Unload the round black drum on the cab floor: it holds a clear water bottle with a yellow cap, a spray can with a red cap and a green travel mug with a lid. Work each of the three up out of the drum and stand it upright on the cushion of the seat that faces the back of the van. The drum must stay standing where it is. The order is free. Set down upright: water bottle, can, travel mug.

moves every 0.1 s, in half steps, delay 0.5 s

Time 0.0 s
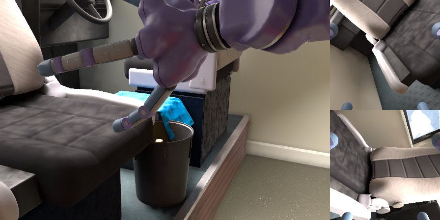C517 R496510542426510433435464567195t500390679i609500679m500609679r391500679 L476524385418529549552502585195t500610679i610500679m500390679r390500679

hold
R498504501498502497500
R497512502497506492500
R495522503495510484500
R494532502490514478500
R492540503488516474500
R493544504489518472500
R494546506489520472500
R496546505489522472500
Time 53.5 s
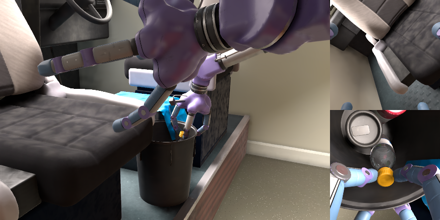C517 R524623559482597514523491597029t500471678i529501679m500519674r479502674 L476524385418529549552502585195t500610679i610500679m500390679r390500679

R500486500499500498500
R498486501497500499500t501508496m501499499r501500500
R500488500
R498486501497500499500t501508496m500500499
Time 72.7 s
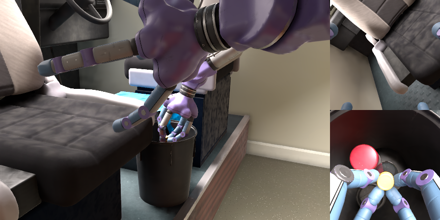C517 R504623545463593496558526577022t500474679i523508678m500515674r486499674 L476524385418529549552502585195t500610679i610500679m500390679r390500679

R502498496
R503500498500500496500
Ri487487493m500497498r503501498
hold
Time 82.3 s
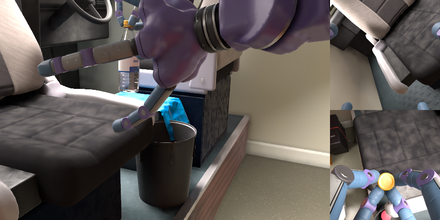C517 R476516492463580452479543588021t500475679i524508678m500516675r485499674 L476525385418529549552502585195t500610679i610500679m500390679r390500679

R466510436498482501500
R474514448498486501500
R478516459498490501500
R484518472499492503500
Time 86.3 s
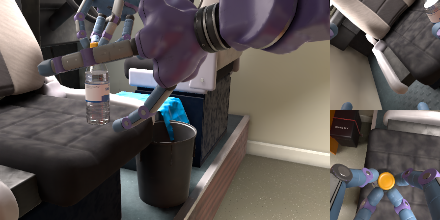C517 R460528460479582447448536577029t500471679i527509678m500519675r482499674 L476524385418529549552502585195t500610679i610500679m500390679r390500679

Rr496500500
Rm500502500
R501498502
R502494503
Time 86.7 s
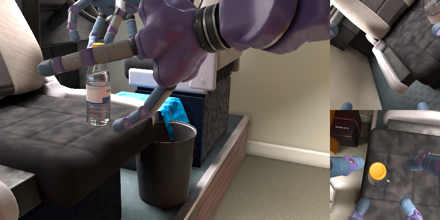C517 R460527460479582447448537577103t500437678i563501679m500559678r441500679 L476524385418529549552502585195t500610679i610500679m500390679r390500679

R503486508
R503478519
R507470533502502499500
R513468553501506497500
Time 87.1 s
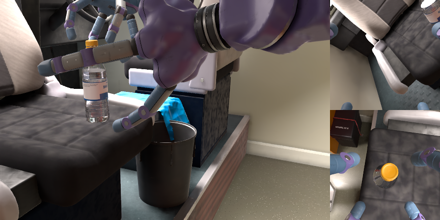C517 R460527460479582447448537577117t500431678i569501679m500568679r432500679 L476524385418529549552502585195t500610679i610500679m500390679r390500679

R521474570499512498500
R532496586498520497500
R540514595498528497500
R545524599498532497500
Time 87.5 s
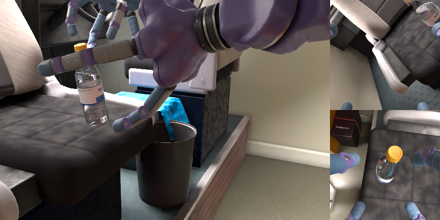C517 R460525462479582447448536577118t500431678i569501679m500569679r432500679 L476524385418529549552502585195t500610679i610500679m500390679r390500679

R549528597500534496500
R553532592498536494500
R555538586500536493500
R562544577501536494500
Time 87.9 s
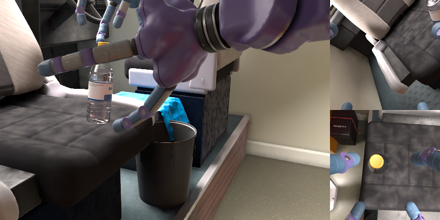C517 R465520476475582449456537582118t500431678i569501679m500569679r432500679 L476524385418529549552502585195t500610679i610500679m500390679r390500679

R564548566503536493500
R566554555505536492500
R565558549505536492500
R567560545505536492500
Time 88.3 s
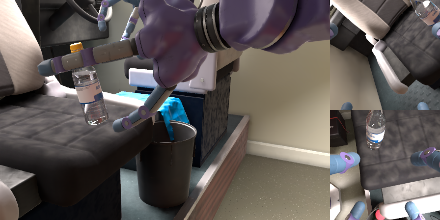C517 R474525497465583456478539589118t500431678i569501679m500569679r432500679 L476524385418529550552502585195t500610679i610500679m500390679r390500679

R569558544505536492500
R569558544505538492500
R568560542503538491500
R567564540503536491500
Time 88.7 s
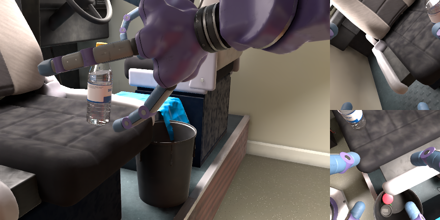C517 R487535512459585467505538592118t500431678i569501679m500569679r432500679 L476524385418529550552502585195t500610679i610500679m500390679r390500679

R562568536503534491500
R556576531503534491500
R549584523502534489500
R541594516501534487500
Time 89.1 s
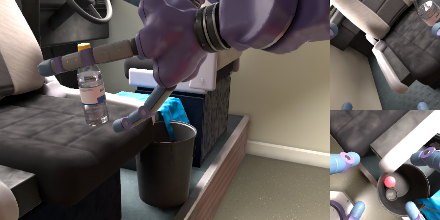C517 R502548522457588481531535588118t500431678i569501679m500569679r432500679 L476524385418529549552502585195t500610679i610500679m500390679r390500679

R534598509501530487500
R525600503500528488500
R521600499500526488500
R519600497500526488500
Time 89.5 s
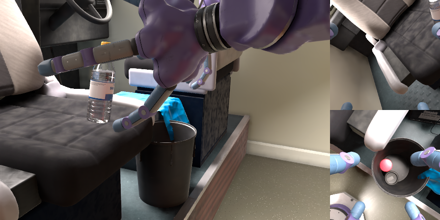C517 R515562530459591493555530578118t500431678i569501679m500569679r432500679 L476524385418529549552502585195t500610679i610500679m500390679r390500679

R519598497500524488500
R516594499498522489500
R512588497499516491500
R511580498499510491500
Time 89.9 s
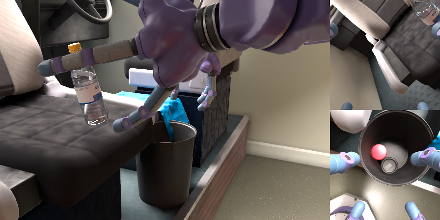C517 R522582533467594502574525563118t500431678i569501679m500569679r432500679 L476524385418529549552502585195t500610679i610500679m500390679r390500679

R508572497500506493500
R503562501500504493500
R503558498498502494500
R500554500500500496500
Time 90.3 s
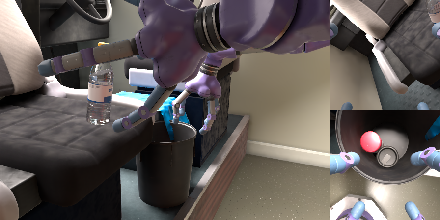C517 R526603532476597505586518548118t500431678i569501679m500569679r432500679 L476524385418529549552502585195t500610679i610500679m500390679r390500679

R502554499500500496500
R500544500498500497500
R502532499498500497500
R503516501
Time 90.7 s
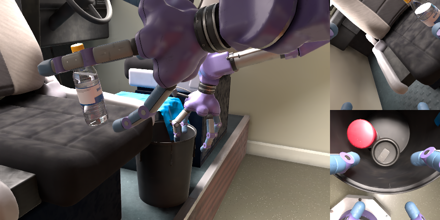C517 R528619532483598506589513543118t500431678i569501679m500569679r432500679 L476524385418529549552502585195t500610679i610500679m500390679r390500679

hold
R500500500
hold
hold
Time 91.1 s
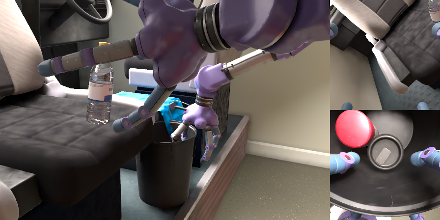C517 R529630532486599505590510543118t500431678i569501679m500569679r432500679 L476525385418529549552502585195t500610679i610500679m500390679r390500679

hold
hold
hold
hold
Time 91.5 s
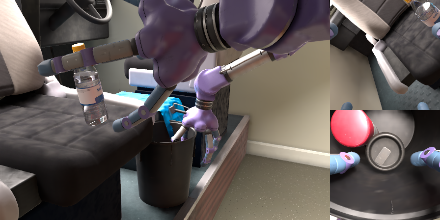C517 R529632532487599505590510543118t500431678i569501679m500569679r432500679 L476524385418529549552502585195t500610679i610500679m500390679r390500679

hold
hold
hold
L493494514498500497500t500494500i494500500m500506500r506500500
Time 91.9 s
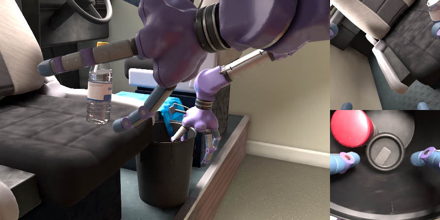C517 R529632532487599505590510543118t500431678i569501679m500569679r432500679 L476524385418529549552502585195t500610679i610500679m500390679r390500679

L486488533495500492500t500488500i488500500m500512500r512500500
L478478557490500485500t500489500i488500500m500512500r512500500
L475474571485500481500t500492500i489500500m500511500r511500500
L471470581484502479500t500495500i489500500m500511500r511500500
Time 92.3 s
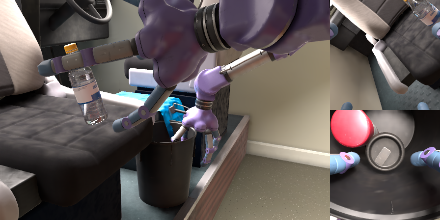C517 R529632532487599505590510543118t500431678i569501679m500569679r432500679 L476524385418529549552502585195t500610679i610500679m500390679r390500679

L470472579486502478500t500495500i489500500m500511500r511500500
L470472579486500478500t500494500i489500500m500511500r511500500
L470472579484500479500t500492500i489500500m500511500r511500500
L468470580483500478500t500492500i489500500m500511500r512500500
